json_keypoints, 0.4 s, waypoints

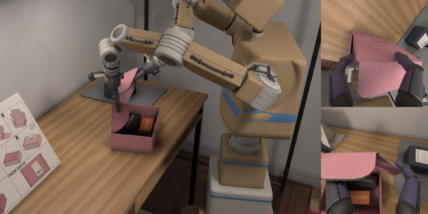R 504 -93 202, 80 4 -60, -3 -99 -10, 101, tips 0 -58 146, 0 60 146. L 519 78 208, 0 -36 -93, 30 -89 35, 100, tips 0 58 146, 0 -59 146. Base. Camera 237 1336 897, 8 -87 -49, -99 -11 3
{"right": {"points": [408.2, -97.8, 274.1, 505.9, -33.1, 208.2, 502.6, -153.7, 196.4], "thumb": [0.0, -57.7, 145.9], "index": [0.0, 60.1, 145.8]}, "left": {"points": [519.1, 121.3, 319.5, 537.2, 24.5, 228.5, 501.2, 130.7, 187.0], "thumb": [0.0, 57.7, 146.2], "index": [0.0, -58.5, 146.2]}, "base": [0.0, 0.0, 0.000]}

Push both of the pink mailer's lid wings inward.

{"right": {"points": [385.5, -113.1, 280.7, 463.4, -24.3, 224.2, 482.7, -122.8, 193.4], "thumb": [0.0, -56.7, 146.4], "index": [0.0, 53.2, 147.3]}, "left": {"points": [519.6, 116.1, 318.9, 535.5, 25.0, 225.8, 502.0, 119.1, 188.8], "thumb": [0.0, 57.8, 146.0], "index": [0.0, -54.9, 147.0]}, "base": [0.1, 0.0, 0.000]}
